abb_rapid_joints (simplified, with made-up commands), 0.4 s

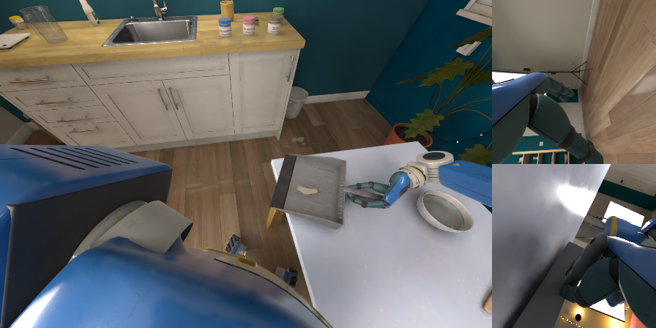R joints 73 55 -101 69 -16 95 -23, 482 -162 806, -10 90 -43, -99 -11 0, 17, tips 16 31 124, 21 63 125, 5 64 125. L joints -52 24 -25 92 24 -100 145, -218 219 509, -54 -52 -66, 81 -53 -25, 96, tips 15 12 123, 21 -106 124, 4 -106 125. Torso joints 514. Base. Camera 116 34 1294, 51 27 -82, 47 -88 0
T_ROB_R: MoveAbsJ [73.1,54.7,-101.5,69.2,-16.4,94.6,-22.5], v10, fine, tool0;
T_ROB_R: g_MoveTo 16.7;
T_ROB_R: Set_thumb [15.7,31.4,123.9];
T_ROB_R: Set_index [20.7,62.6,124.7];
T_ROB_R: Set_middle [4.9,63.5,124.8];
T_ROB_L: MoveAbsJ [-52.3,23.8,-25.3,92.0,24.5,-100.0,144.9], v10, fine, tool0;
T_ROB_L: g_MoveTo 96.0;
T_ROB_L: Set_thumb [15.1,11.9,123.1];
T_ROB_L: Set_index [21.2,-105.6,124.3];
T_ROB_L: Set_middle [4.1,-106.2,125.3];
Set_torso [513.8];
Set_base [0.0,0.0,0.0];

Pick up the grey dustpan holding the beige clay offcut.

T_ROB_R: MoveAbsJ [73.5,56.8,-99.5,70.8,-14.2,96.9,-22.7], v80, fine, tool0;
T_ROB_R: g_MoveTo 1.6;
T_ROB_R: Set_thumb [17.1,52.5,116.2];
T_ROB_R: Set_index [20.1,48.8,119.8];
T_ROB_R: Set_middle [4.9,56.4,122.0];
T_ROB_L: MoveAbsJ [-52.2,23.7,-25.4,92.0,24.5,-100.0,144.9], v10, fine, tool0;
